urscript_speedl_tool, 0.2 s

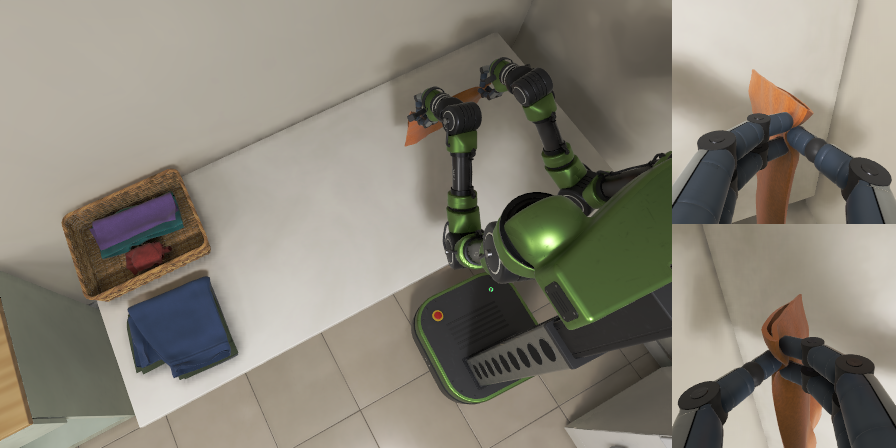R 403 1203 896, -15 93 34, 37 37 -85, 0, tips 0 -10 144, 12 4 146, -12 3 146. L 209 1204 805, -17 93 33, -42 -37 83, 0, tips 0 11 144, 12 -1 145, -12 -2 146. Base. Camera 1560, -3 93 36, 100 3 0

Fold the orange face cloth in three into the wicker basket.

speedl(in_tool([0.000, 0.000, 0.000, 0.00, 0.00, 0.00]), a=5) # right
rq_move(255) # right
set_thumb([0.000, 0.000, 0.000]) # right
set_index([0.000, 0.000, 0.000]) # right
set_middle([0.000, 0.000, 0.000]) # right
speedl(in_tool([0.000, 0.000, 0.000, 0.00, 0.00, 0.00]), a=5) # left
rq_move(254) # left
set_thumb([0.000, 0.000, 0.000]) # left
set_index([0.000, 0.000, 0.000]) # left
set_middle([0.000, 0.000, 0.000]) # left
set_base([0.044, 0.277, -0.01])
